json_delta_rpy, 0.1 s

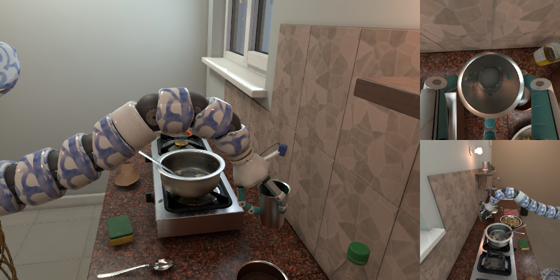R 811 480 986, 39 34 -86, 26 -93 -25, 61, tips 0 -42 146, 33 24 146, -28 16 145. Camera 1021 -138 1403, -50 78 -37, 84 55 3

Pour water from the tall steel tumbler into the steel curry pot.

{"arm": {"position": {"x": 4.6, "y": 2.1, "z": -18.3}, "grip": 0.32}}
